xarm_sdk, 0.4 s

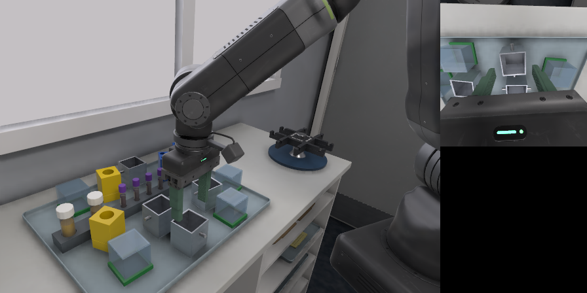R 293 402 928, 0 0 -100, -52 86 0, 68. Base. Camera -130 561 1264, 81 -41 -42, -41 -91 8
arm.set_servo_cartesian([292.8, 401.6, 928.4, -179.9, -0.1, -149.0])
arm.set_gripper_position(522)
base.move(0.0, 0.0, 0.0)

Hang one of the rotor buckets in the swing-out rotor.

arm.set_servo_cartesian([292.5, 401.2, 891.2, -179.9, 0.0, -149.0])
base.move(0.0, -0.1, 0.0)
